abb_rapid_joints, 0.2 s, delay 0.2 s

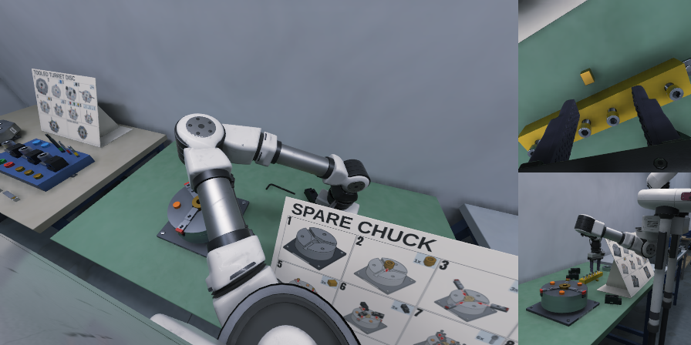R joints -51 109 98 128 79 73 -61, 609 -77 88, 0 1 -100, 23 97 1, 54. Torso joints 669. Base. Camera 247 29 614, 67 25 -70, 35 -94 0
MoveAbsJ [-51.2,109.3,97.5,128.4,79.3,72.8,-61.3], vmax, fine, tool0;
g_MoveTo 53.7;
Set_torso [668.9];
Set_base [0.0,0.0,0.0];

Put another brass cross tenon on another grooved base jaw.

MoveAbsJ [-48.6,106.2,96.6,129.5,81.4,74.8,-73.7], vmax, fine, tool0;
